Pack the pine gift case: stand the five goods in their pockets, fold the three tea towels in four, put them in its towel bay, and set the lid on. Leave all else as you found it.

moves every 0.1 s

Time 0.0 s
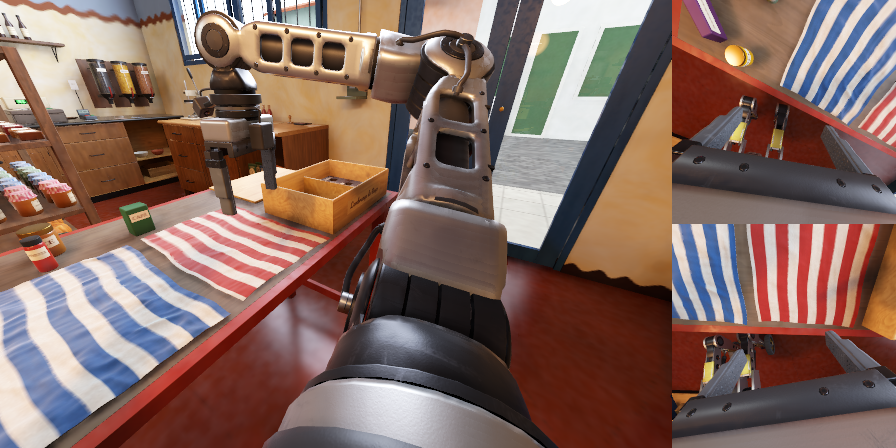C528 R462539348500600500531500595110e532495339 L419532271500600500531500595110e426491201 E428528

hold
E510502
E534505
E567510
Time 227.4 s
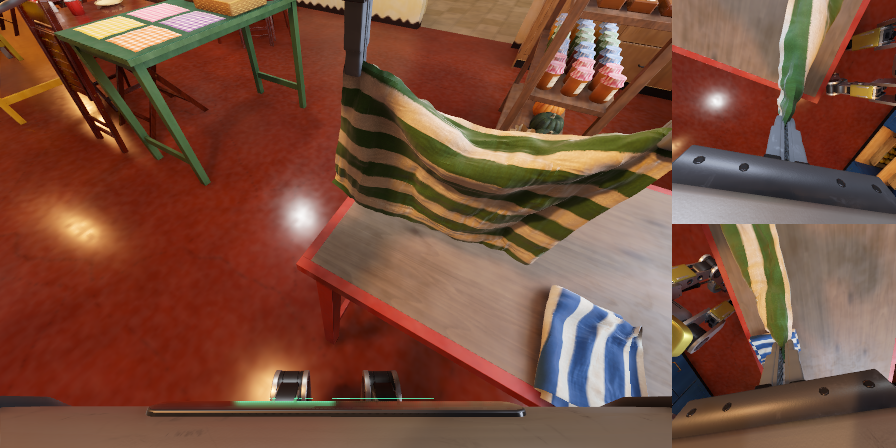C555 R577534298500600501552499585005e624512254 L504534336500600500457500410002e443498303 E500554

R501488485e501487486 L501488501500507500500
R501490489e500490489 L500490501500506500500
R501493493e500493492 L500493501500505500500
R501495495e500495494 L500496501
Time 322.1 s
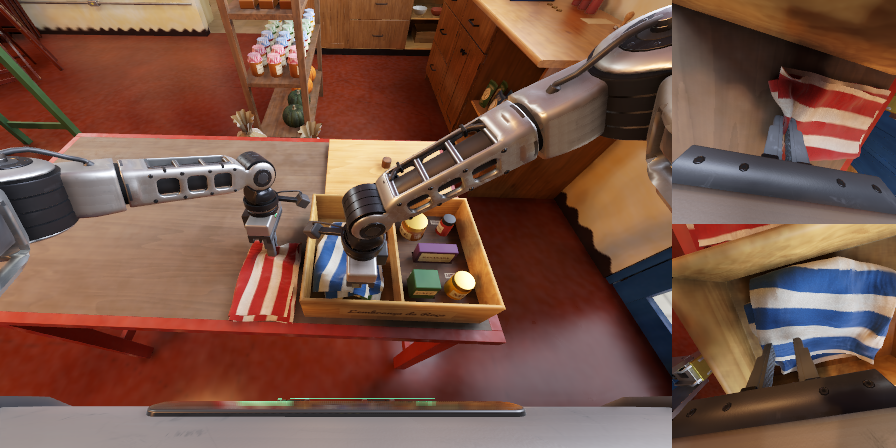C555 R508620302500600500504500600027e567523307 L459632323500597475497475403006e408550295 E500554

R500510500e496504501
R500509500
R501507500
R502504500
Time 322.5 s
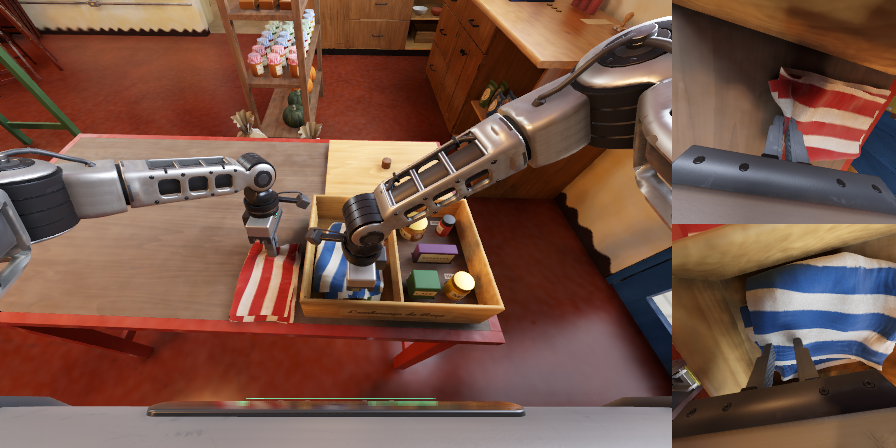C555 R509625302500600500504500600027e566526307 L459632323500597475497475403006e408551295 E500554

R502503500
R503502500
R504500500e507504499
R505499500e511507498 Le501498502
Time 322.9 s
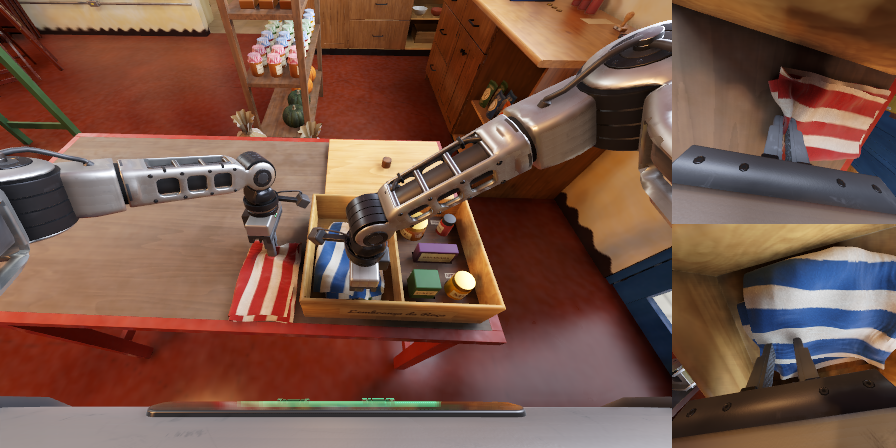C555 R510624302500600500504500600027e567525307 L459631323500597475497475403006e408550295 E500554

R505499500e511508497
R505500500e507503498 Le501499500
R505501499 L500501499500500500495
R504500500
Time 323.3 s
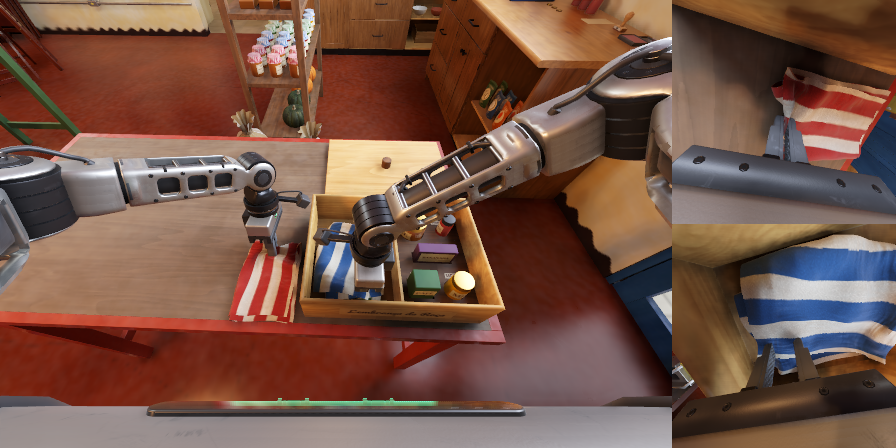C555 R512625302500600500504500600027e571528306 L459632323499597475497475403004e408550295 E500554

R504499501
R503500500
R502500500
hold
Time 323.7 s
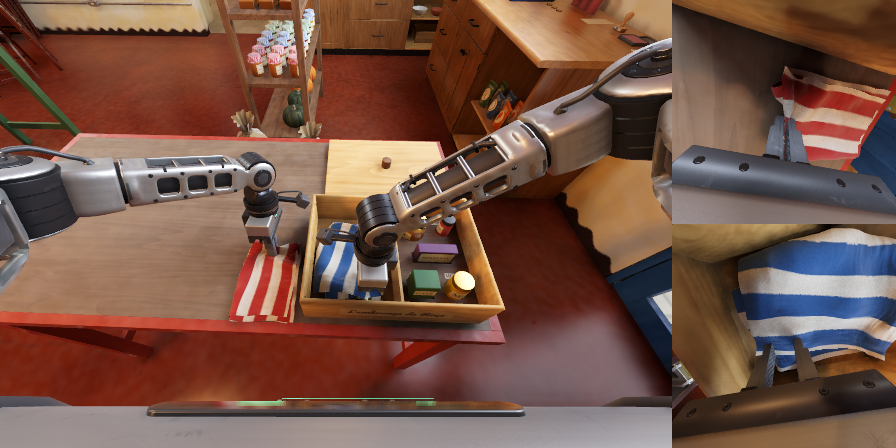C555 R513625302500600500504500600027e572528306 L459632323499597475497475403004e408550295 E500554

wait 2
R499501500
R499502500
R499503500
R500504500
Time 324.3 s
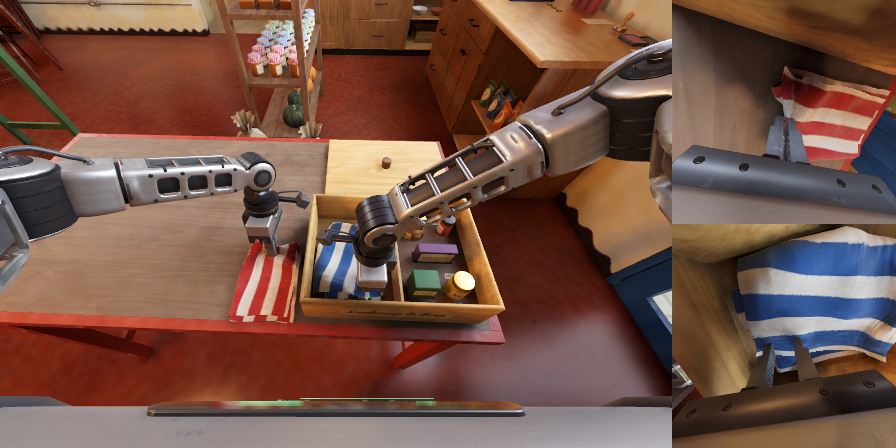C555 R513625302500600500504500600027e572528306 L459632323499597475497475403004e408550295 E500554

R500505500
R500504500
hold
R502501500
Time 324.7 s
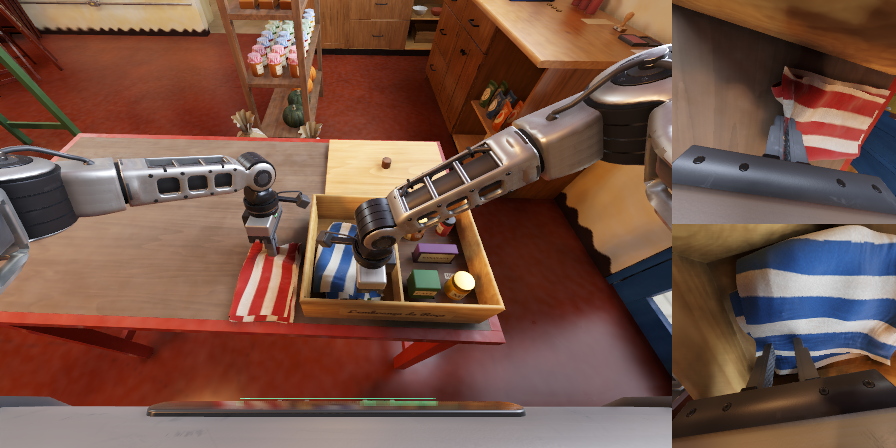C555 R513627302500600500504500600027e571529306 L459632323499597475497475403004e408550295 E500554

R503501500
R504500499
R505500499
R505500500
